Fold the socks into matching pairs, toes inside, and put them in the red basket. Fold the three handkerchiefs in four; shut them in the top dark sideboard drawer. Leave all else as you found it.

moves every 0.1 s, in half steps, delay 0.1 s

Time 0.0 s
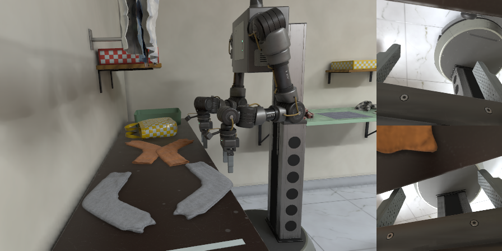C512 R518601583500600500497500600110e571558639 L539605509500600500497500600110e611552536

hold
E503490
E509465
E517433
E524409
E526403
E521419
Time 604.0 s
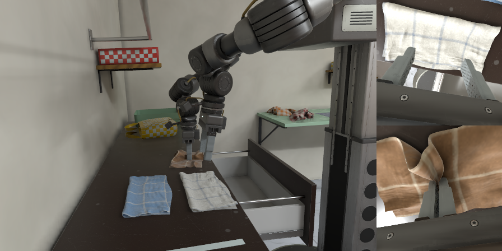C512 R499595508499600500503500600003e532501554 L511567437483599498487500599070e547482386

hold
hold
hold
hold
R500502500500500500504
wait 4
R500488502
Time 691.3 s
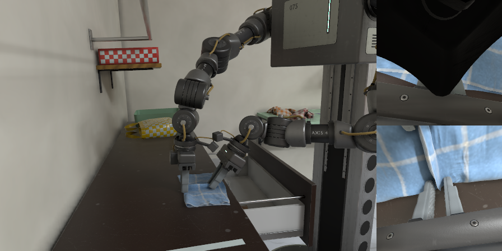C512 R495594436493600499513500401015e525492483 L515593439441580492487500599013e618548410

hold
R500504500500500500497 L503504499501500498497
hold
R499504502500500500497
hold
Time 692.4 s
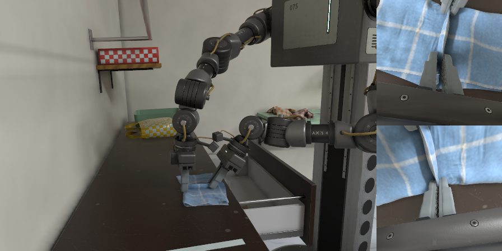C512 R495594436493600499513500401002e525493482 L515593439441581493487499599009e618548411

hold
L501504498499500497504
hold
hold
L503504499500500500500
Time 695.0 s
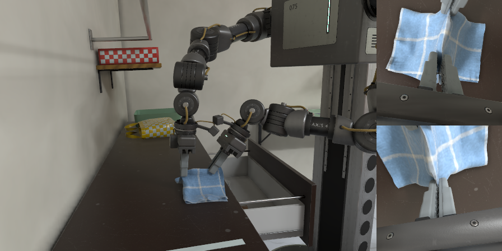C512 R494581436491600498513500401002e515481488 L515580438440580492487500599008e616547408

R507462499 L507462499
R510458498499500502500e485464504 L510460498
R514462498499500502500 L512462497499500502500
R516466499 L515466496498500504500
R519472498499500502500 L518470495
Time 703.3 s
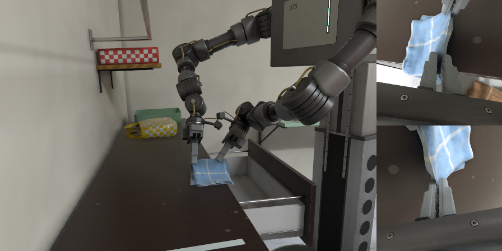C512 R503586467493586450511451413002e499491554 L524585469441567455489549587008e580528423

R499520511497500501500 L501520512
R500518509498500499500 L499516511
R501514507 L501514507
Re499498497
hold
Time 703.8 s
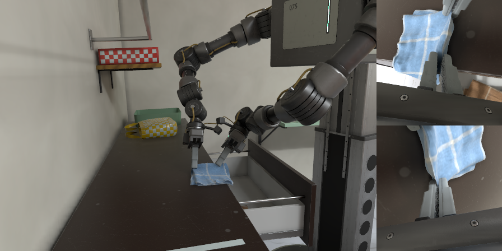C512 R503590469493586449511450414002e500493555 L524589471441566454488550586008e580529427

hold
R500500500
L500500500
R500500500500500500512 L500500500500500500510
hold
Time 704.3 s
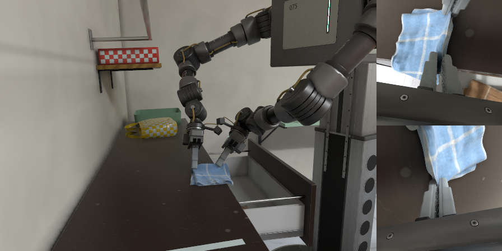C512 R503590469493586449511450414002e500493555 L524589471441566454489550586010e580529427

hold
hold
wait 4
R502486510 L513490511
R503470521 L523480522
R501456534 L528466529
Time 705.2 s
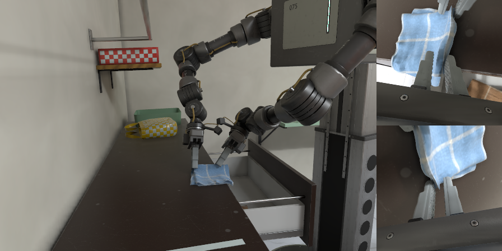C512 R503589470493586449511450414014e500491557 L525588472441566454489550586018e580528428

R501454540498502499500 L522458524503500499500
R495460538496508500500 L503454504509498500500
R491470533493514501500 L479454479514496498500
R489476528491518500500 L459454456519494498500
R488480525489518499500 L452454444521494499500
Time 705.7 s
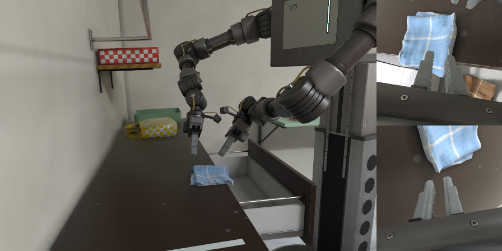C512 R502579479489584447506447415014e501486570 L526577474442570458488544589018e579527422

R489484523489518499500 L460460441520496501500
R491488522491518500500 L470466439518496500500
R499490521488522501500 L484474437516496499500
R508492520487526500500 L493478432516496499500
R519494520485526499500e524520538 L500480427516496499500
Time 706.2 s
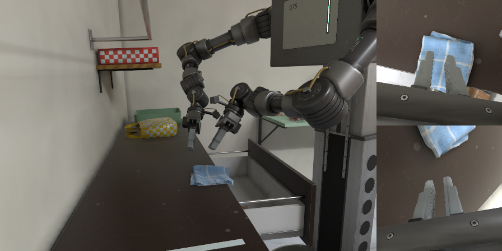C512 R500576485479579442492440421014e505488581 L518569458445577468485529595018e585529406

R528492520484526501500 L501482425517496497500
R536494522484528501500 L502486421517496497500
R539494521484528501500 L504488422517498497500
R541494517487528500500 L505490425516498499500
R540496513485528499500 L503490428514496498500
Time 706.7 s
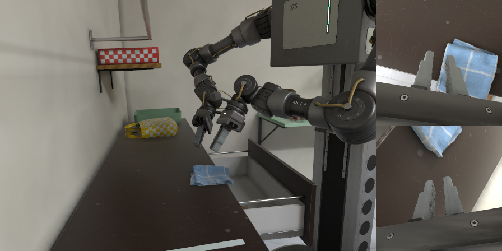C512 R507574489467572439476431432014e511494588 L518565441448582477483516597018e598536398

R541498507484528501500 L501492434512496497500
R539500506484528501500 L501494438512498497500
R539502501484530501500 L501496443510498498500
R541506498484530501500 L501496443508498497500
R545510495484532501500 L499494446508498497500
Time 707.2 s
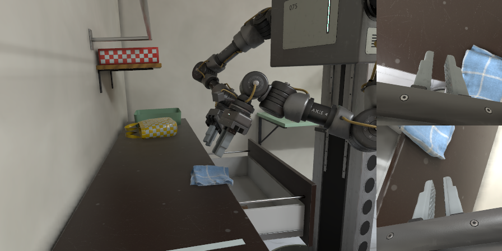C512 R517574491452564440461423449014e523511590 L519563425450586486481505598018e613545406

R544512492483532503500 L501496447508498497500
R542514491483532503500e609600463 L501498456508498497500
R541514489483530503500e618590466 L502498463508498497500
R540516481484530501500e618578463 L502498472506498496500
R539518474486528502500e616568456 L502500477504498497500
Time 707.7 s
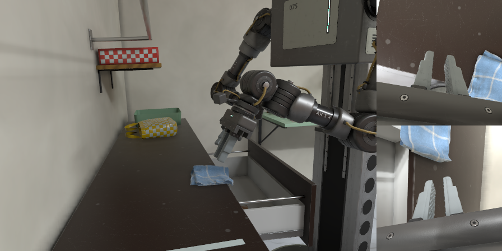C512 R529577489436555447450417474014e553539581 L519563412453588493480497598018e614548420

R537520460488524503500e615558446 L502500481
R537526447488522501500e615552440 L502502486
R530524446491518500500e601538442 L503500490
R523518458494512499500e578524453
R511510477497506501500e543512476
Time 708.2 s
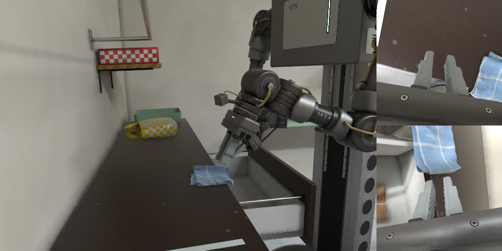C512 R537582480427551454448415490014e574549570 L520563409454588494479496598018e614548420

L497500501
hold
hold
hold
R501504489501502503540
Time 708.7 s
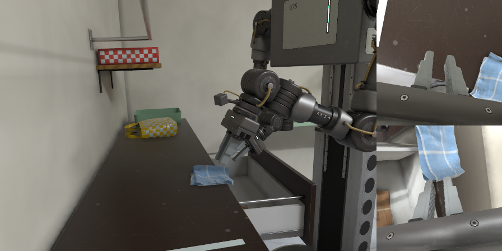C512 R538584477425550456448415493014e580551567 L520563409454588493479496598018e614548420

R501510480501504507540e528508474
R501518470501508512540e550512455
R501522465502512514540e564510444
R502522463503512517527e567508435 L503500499502500501500
R501520465505512518500e563504433
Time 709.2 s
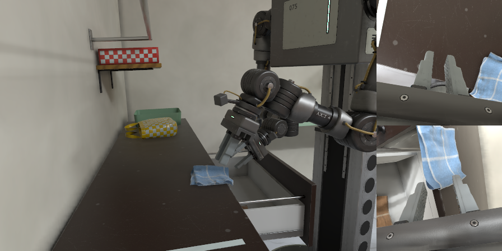C512 R538587471419544461455411495054e591553556 L520562409453588493479496598018e614548421

R500520471505512518500e557502436 L500500500
R495518478504512515500e549498439
R489516481504508511500e534496452
R482512482502504505500e515498465
R470512483
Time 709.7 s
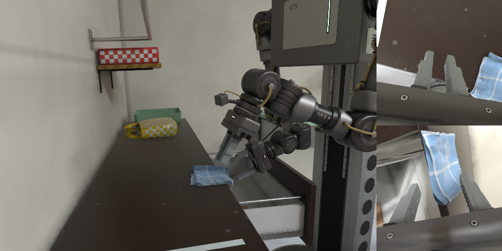C512 R537592464411534470466406495059e601552543 L520562408453588494479496598018e614548421

R458510482
R454510485500500500500
R457514488
R469524492
R480530495
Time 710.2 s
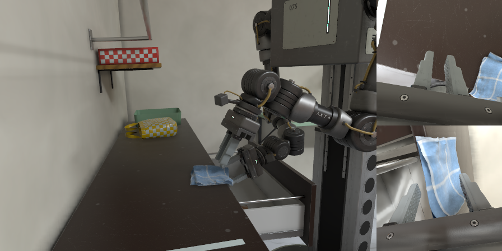C512 R527595461410533471467406495059e596553538 L520563408453588494479496598018e614548421

R492528498
R497522501
R500514500
R500506500
hold
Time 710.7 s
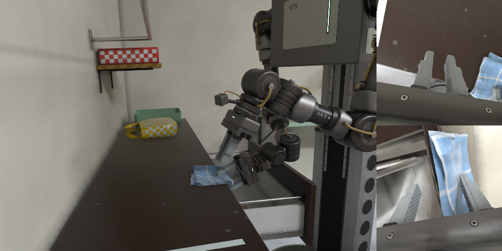C512 R525601460410533471466406495059e595553536 L520563408453588494479496598018e614548421

hold
R502502501
R502504501
hold
R504500502
R506500501
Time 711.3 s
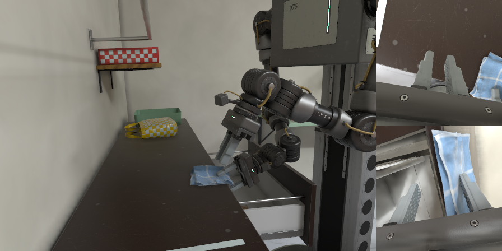C512 R525601460411534470466406495059e595553536 L520563408453588494479496598018e614548421

R508500502
R511500501
R513500502
R511500501
R508500502
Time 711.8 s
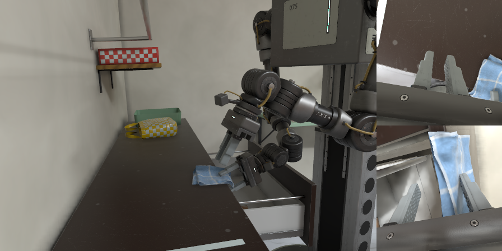C512 R528601461411533470466406495060e596553536 L520563408453588494479496598018e614548421

hold
hold
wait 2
R500494500500500500512
R499490502
R495488502
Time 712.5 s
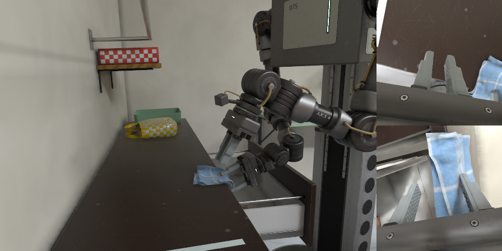C512 R528600461411534470466406495062e597553537 L520563408453588494479496598018e614548421

R488488501
R483490498
R481492498
R487486498
R494480499
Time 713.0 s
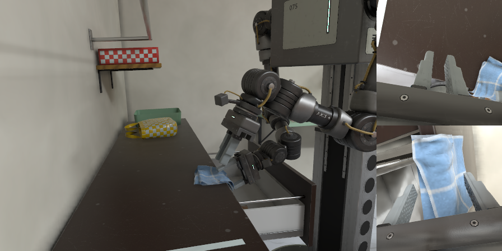C512 R525598461411534471466406495072e595553538 L520563408453588494479496598018e614548421

R498476499
R500476500
R500476500
R499476502
R499476502
